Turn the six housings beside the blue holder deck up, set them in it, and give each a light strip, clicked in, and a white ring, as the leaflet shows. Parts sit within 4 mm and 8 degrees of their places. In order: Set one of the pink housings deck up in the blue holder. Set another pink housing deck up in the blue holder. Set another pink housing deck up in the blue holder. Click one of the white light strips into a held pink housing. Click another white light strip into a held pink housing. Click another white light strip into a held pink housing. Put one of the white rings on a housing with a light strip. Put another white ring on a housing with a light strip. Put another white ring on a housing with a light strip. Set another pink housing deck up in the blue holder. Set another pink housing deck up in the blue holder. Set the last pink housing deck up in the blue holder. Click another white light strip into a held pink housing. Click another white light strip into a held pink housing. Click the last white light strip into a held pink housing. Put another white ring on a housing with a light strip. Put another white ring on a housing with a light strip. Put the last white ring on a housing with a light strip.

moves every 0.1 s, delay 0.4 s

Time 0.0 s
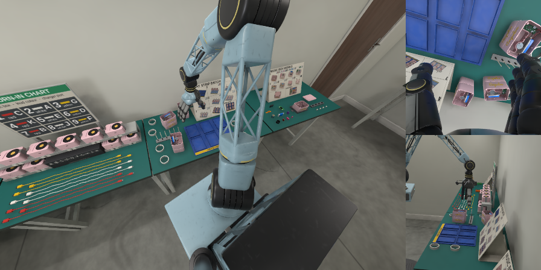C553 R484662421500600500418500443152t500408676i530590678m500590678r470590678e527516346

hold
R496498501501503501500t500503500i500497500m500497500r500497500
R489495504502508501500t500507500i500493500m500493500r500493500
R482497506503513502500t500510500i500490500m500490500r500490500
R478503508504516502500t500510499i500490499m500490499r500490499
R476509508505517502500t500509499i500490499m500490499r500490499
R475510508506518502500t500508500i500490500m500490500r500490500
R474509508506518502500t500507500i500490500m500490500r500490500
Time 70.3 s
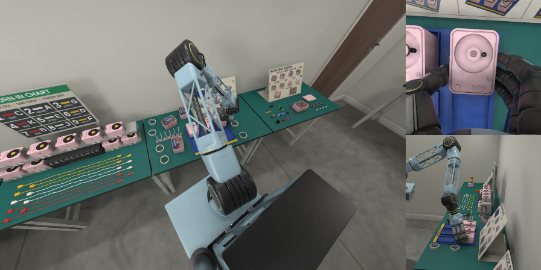C553 R541711443485593534593501538078t500447676i530549678m500549678r470549678e485560382

R500498500t500492500i500508500m500508500r500508500
R500488500t500492500i500509500m500509500r500509500
R500478499t500495500m500506500r500506500
R500472499t500499500
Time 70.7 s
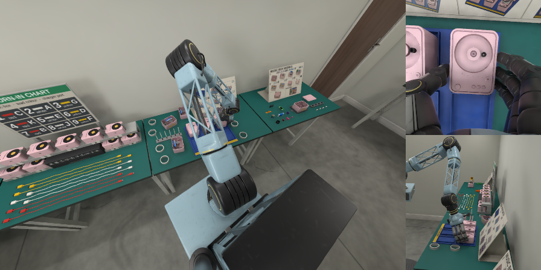C553 R542710443484593534593502538081t500445676i530550678m500550678r470550678e485560382

R500474499e498482486
R500484500
R500494500
hold
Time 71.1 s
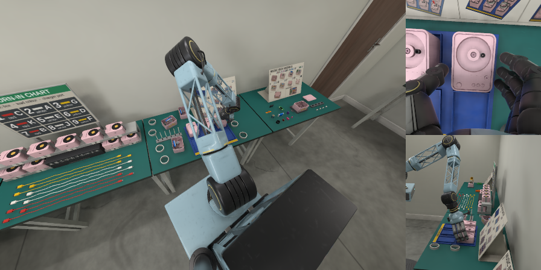C553 R541704443484592535593502538097t500438676i530559678m500558678r470558678e485554378

hold
Rr500501500
Rt500495502i500510500m500505501r500510500
Rt500489503i500526498m500515502r500529498
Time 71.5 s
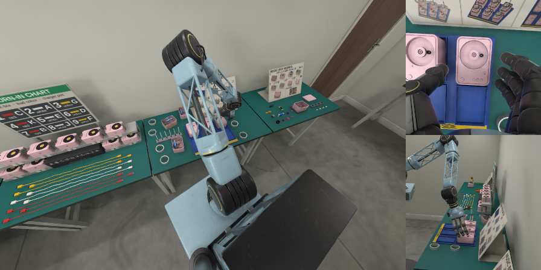C553 R542699443484593535593502538097t500439676i530559678m500559678r470559678e485551376

Rt500475501i500552487m500524501r500546491
Rt500476500i500549483m500524499r500549484
Rt500479498m500517498r500533485
Rt500490498i500514491m500509498r500518488
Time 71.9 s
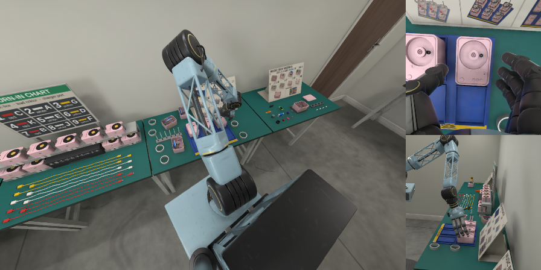C553 R542699443484593534593502538107t500434677i530569679m500564680r470570678e485551376

Rt500495498i500508494r500508493
Ri500506495r500508493
R498499500t500500499i500505496m500498500
R489493497499504499500t500504500m500495500
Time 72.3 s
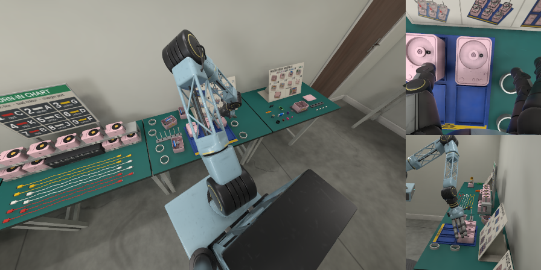C553 R542699443484593534593502538152t500410677i530616663m500589679r470618663e485551376

R478487492498508498500t500508500m500492500
R467488489498512498500t500510500m500490500
R461493487497514498500t500510500m500490500e466489470
R459497487496515498500t500509499m500489499r500502498e464493470
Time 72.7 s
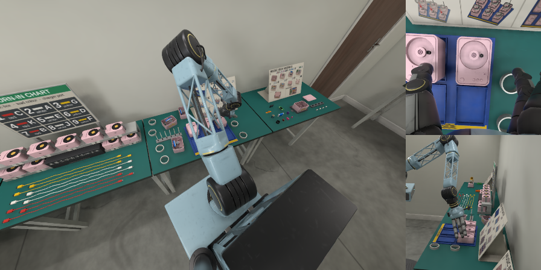C553 R540698442485593534593502536152t500410676i530624657m500588678r470622659e483550374

R459496487496515498500t500507499m500490499e465494469
R460496487497515498500t500506500m500489500e467496469
R461497487496514499500t500506500m500490500e466499469
R460497486496514499500t500507500m500489501e464504469
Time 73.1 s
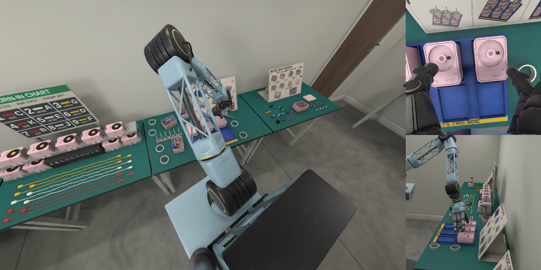C553 R527695438493594533598500520133t500420677i530624657m500576678r470623659e474545365

R460497487496515499500t500508499m500489500e461508469
R460497487496515499500t500509499m500488500e459513468
R461497487496515499500t500509500m500489500e459518468
R460497487496514499500t500509500m500489500e460520467
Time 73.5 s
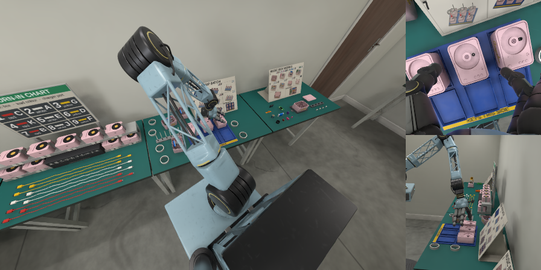C553 R509693432503596528600499496110t500429676i530624657m500562678r470622660e456544349

R460497487496514500500t500509500m500489500e463521469
R461497487495515500500t500509500m500488500
R461497488495515500500t500509500m500488500
R461497487496515501500t500509500m500488500
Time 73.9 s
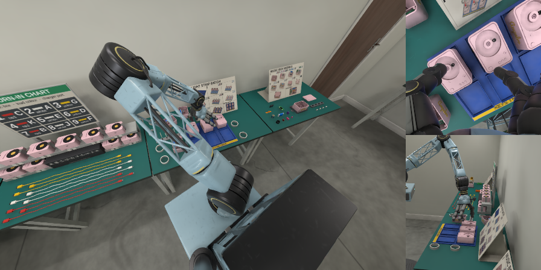C553 R493691427509597522597497474087t500438676i530624657m500548678r470622660e440550336

R461497487496515501500t500510500m500488500
R461497487496514501500t500511500m500488500e481518477
R461497488496514501500t500512500m500495500e483517479
R461497487496514502500t500512500m500495500e487514482
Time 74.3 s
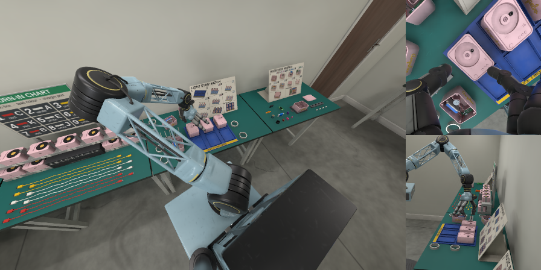C553 R476690421513598514589495454063t500448676i530624657m500534678r470622660e427559324

R462496488496514502500t500512500m500497500
R462497488496515502500t500512500
R461497487496515502500t500512500
R462497487496514503500t500506499i500498502m500490497r500502498
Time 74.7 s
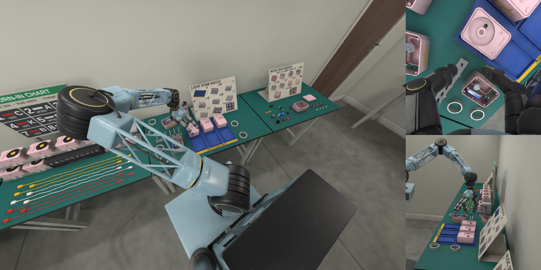C553 R462688416514599507578493438043t500459676i530624657m500525678r470622660e422564316

R462497487496514503500t500501500i500501500m500499500r500503497e494506490
R462497488496514503500t500502500e494507491
R462497488497514503500t500504499i500499500m500498499r500503497e495506491
R464498488497514503500t500512496i500496504m500485494r500499500e497504493
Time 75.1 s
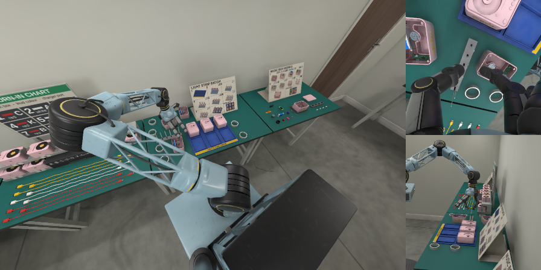C553 R444687410512599498562492422024t500473676i530624657m500520678r470622660e417568308

R468502489497512503500t500502500i500501499m500502500r500504496e497504495
R479512493498508502500i500505496r500503497e497507500
R490518497499504502500i500503497r500507494e496510503
R497514499t500498501e498506503
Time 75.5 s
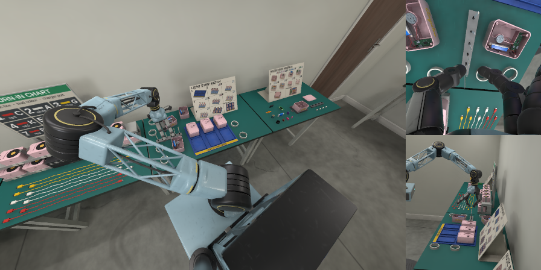C553 R429686405508599493546490412020t500475675i530622659m500518677r470621661e415571305

R500505500i500501499m500502501r500504497e500501502
Ri500504496r500503497
Ri500504496
R500501501
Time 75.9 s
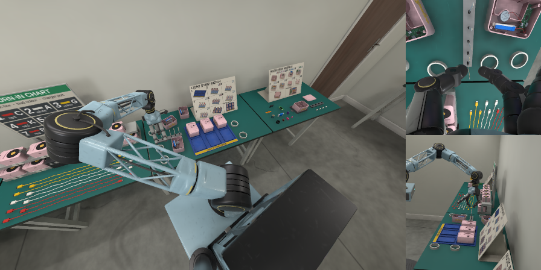C553 R422691403505599490537489408020t500477675i530623658m500520677r470620661e413574304

R502510504
R504522506t500501500i500503497m500498500
R503535505500501500500t500504500i500503497m500495500
R501541502m500495500e493524510
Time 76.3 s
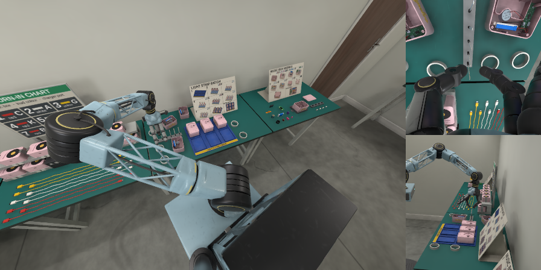C553 R422691403504599490537489408022t500476676i530622660m500522678r470624657e413575304

R500534500t500504500m500495500e494521508
R500523500t500504500m500495500e496514504
R500510500t500504500m500495500e498506501
Rt500504500m500495500
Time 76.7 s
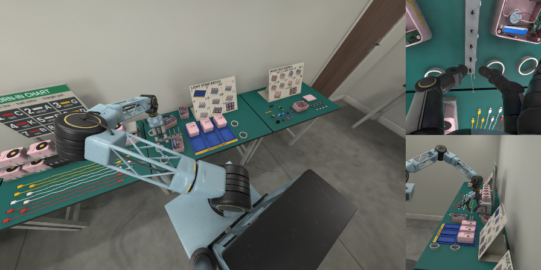C553 R422702404504599490537489408018t500478676i530621660m500519678r470624657e412579308

Rt500504500m500494500
Rt500504500m500494500
R500500500t500504500
Rt500504500
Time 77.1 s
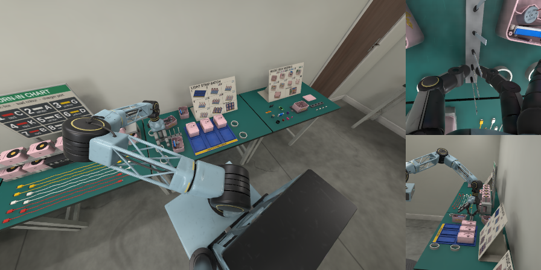C553 R423710405504599490537489408006t500483676i530621661m500513678r470624657e410586311

Rt500501499m500496498
Rt500504498i500501499m500490495r500496504
R500499500t500507497i500497502m500485493r500493506
R500493500t500508496i500494505m500485493r500493506
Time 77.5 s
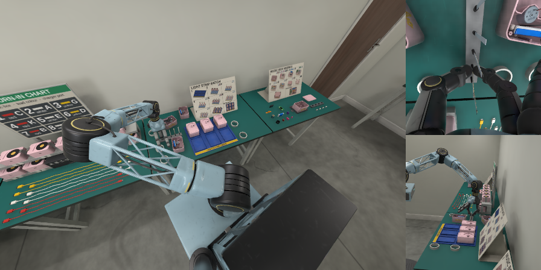C553 R423710405504599490537489408000t500486676i530621661m500509679r470624657e410586310

R500486500i500493505r500492506
R500475500t500509496i500495503r500492506
R501466500i500496503r500492506e505482492
R501461500t500508497i500493504r500492505e506480491
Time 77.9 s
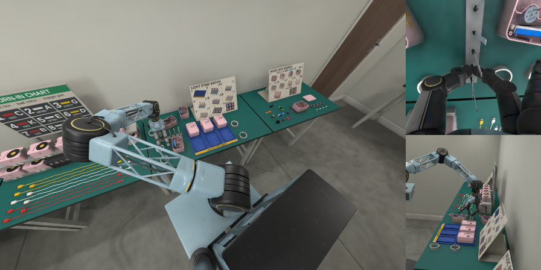C553 R423709404504599490537489408000t500487675i530615665m500506678r470619662e410585310

R502462500500499500500i500493504r500492505e507480493
R505466502500496500500i500496502r500493504e507481496
R509471503499494500500i500495502r500492504e507483499
R513478506499491500500i500495503
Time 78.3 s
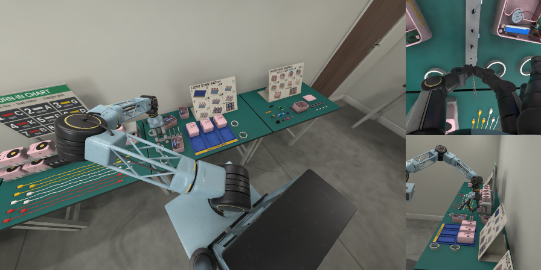C553 R423696405504599490537490408000t500487675i530609669m500506678r470610669e412578307

R518484508500487500500i500494503r500494503
R522490510500484500500i500495502r500494503
R525494510500482499500
R526497512500481499500i500497501
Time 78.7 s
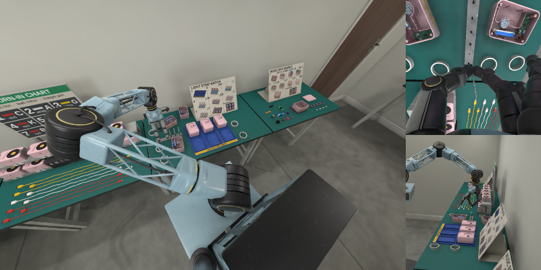C553 R425685406504599490542490410000t500487675i530602673m500506678r470601673e415572306

R526498512500480500500e508492512
R527499512500480500500
R527500511501481500500
R527501511501481500500
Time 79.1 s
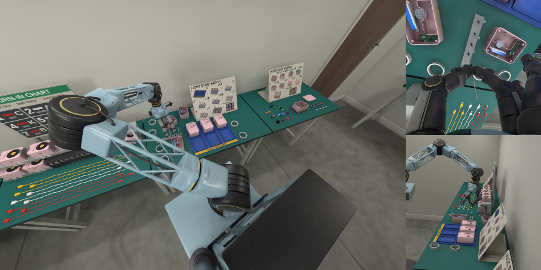C553 R435681409507599492563489423000t500487675i530596676m500506678r470595676e418566309

R527502511500480500500
R526503512500480500500
R527504512501481499500e509494514
R527505510501481499500e509495514
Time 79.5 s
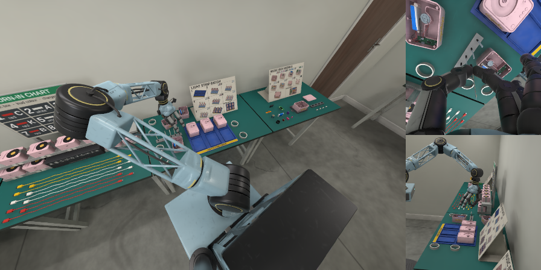C553 R446681414508599494582490444000t500487675i530595676m500506678r470595676e422562315

R526506511501480500500e511494516
R527506512500480500500
R528507511500481500500
R527509511501481500500
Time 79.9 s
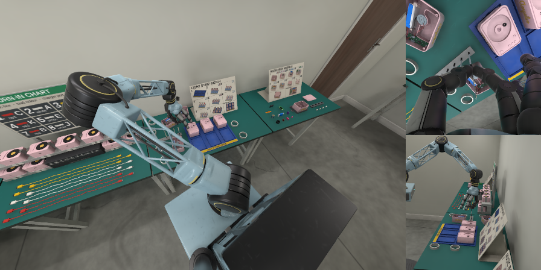C553 R458683420510599497596489473000t500487675i530595676m500506678r470595677e428557324

R527510511501481500500
R527510512501481500500
R527511511500481500500
R525512510500482500500e515497521
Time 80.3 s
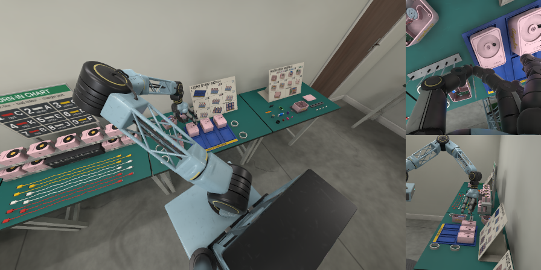C553 R468686424510599499599490498000t500487675i530595676m500506678r470595677e433555330

R521513509501484500500
R512509505501490500500
R505503502
hold
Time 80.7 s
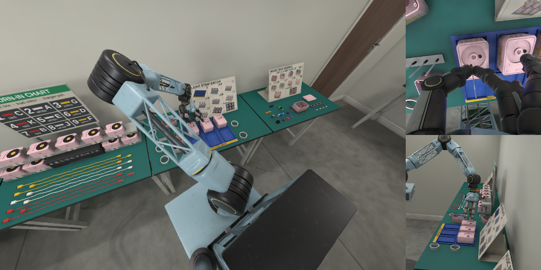C553 R481691429510599503595490529000t500487675i530595676m500506678r470595677e441552341

hold
hold
R500502501
R501504501
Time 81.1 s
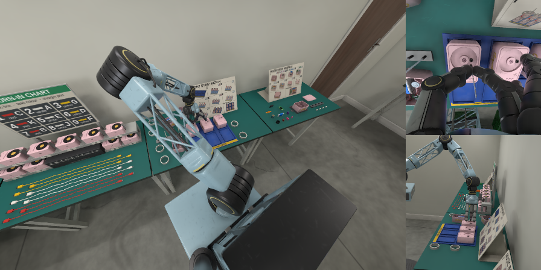C553 R484694430509599504592490538000t500487675i530595676m500506678r470595677e444552344

R501505502
R501504502
R500505501
R500506500m500487494
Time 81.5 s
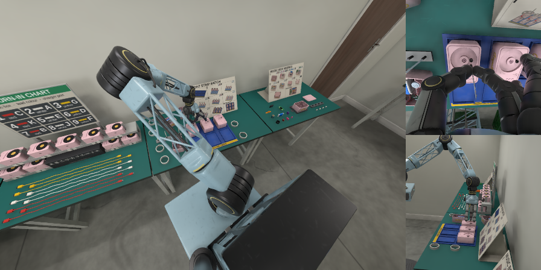C553 R484694431509599504592490538000t500487675i530595676m500506678r470595677e444552344

R500506500
R501505500
R501505500
R500505500
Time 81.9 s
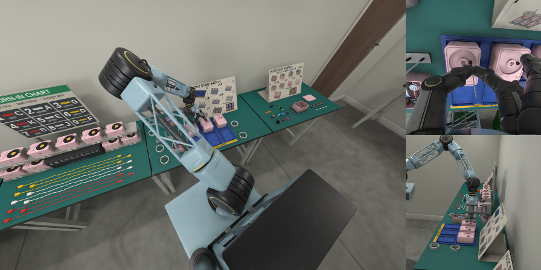C553 R484697431509599504592490537000t500487675i530595676m500506678r470595677e444554346

R500505500
R500505500
hold
R500500500
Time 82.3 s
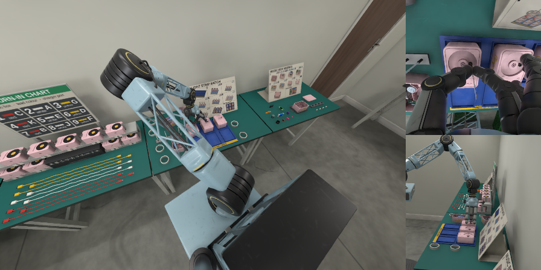C553 R484699431509599504592490538000t500487675i530595676m500506678r470595677e444555347

hold
hold
hold
hold
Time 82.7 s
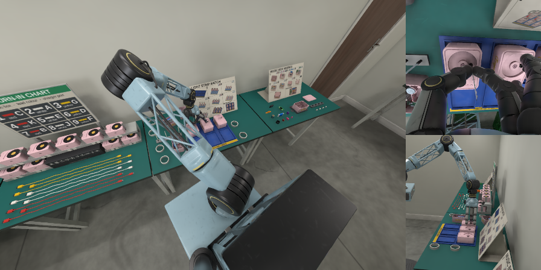C553 R484699431509599504592490538000t500487675i530595676m500506677r470595677e444555348

hold
Rm500489495
R500499500t500504499m500495498
Rt500499500m500500501
Rm500501500
Rt500499500
R501499500t500499500m500501499
R501490500t500498499m500502499
